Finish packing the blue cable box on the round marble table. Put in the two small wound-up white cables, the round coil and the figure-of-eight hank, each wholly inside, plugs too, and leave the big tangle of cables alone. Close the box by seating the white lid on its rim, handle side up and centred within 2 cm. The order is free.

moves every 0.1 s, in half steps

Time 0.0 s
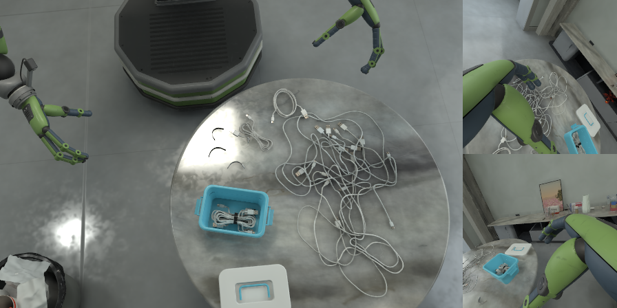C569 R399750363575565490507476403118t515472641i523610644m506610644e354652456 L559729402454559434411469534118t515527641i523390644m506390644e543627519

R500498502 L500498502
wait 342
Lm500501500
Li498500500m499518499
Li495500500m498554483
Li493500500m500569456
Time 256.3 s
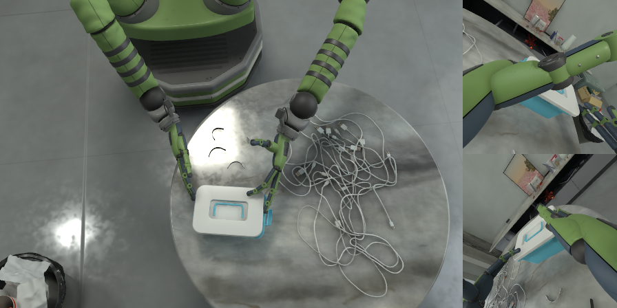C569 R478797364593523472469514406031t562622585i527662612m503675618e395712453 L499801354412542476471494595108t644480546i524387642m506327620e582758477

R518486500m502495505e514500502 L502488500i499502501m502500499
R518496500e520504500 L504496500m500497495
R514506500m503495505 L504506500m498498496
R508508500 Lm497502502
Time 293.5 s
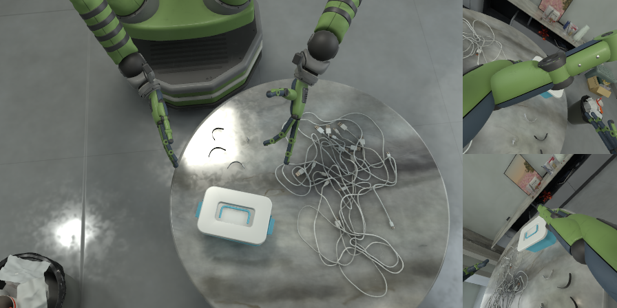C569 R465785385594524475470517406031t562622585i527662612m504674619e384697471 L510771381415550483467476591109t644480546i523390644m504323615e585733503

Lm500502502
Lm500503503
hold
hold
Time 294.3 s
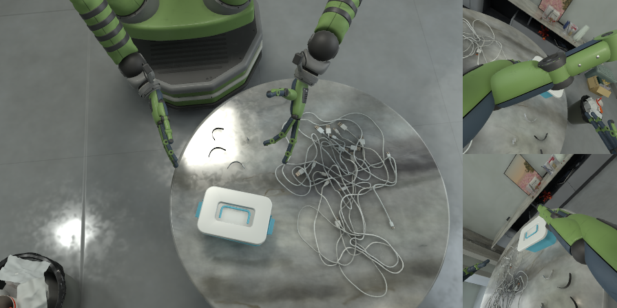C569 R465785385594524475470517406031t562622585i527662612m504674619e384697471 L510771381415550483468475591107t644480546i523390644m504326619e585733503

hold
hold
hold
hold
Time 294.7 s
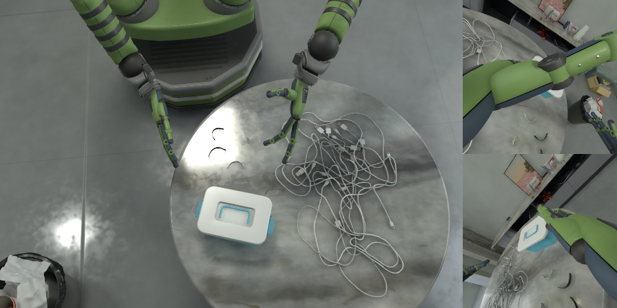C569 R465785385594524475470517406031t562622585i527662612m504674619e384697471 L510771381415550483468475591107t644480546i523390644m504326619e585733503

hold
hold
hold
hold
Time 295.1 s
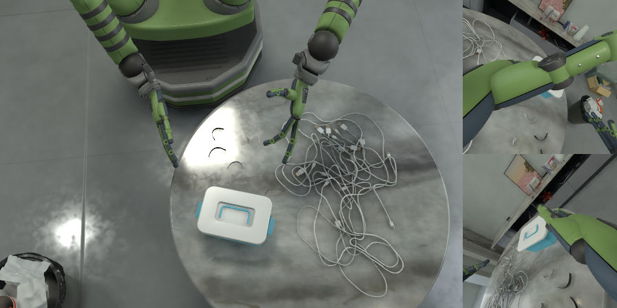C569 R465785385594524475470517406031t562622585i527662612m504674619e384697471 L510771381415550483468475591107t644480546i523390644m504326619e585733503

hold
hold
hold
hold
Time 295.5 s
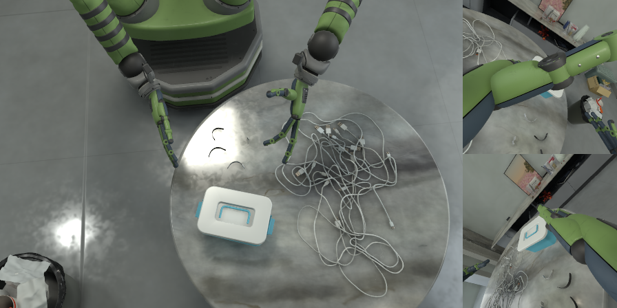C569 R465785385594524475470517406031t562622585i527662612m504674619e384697471 L510771381415550483468475591107t644480546i523390644m504326619e585733503

done
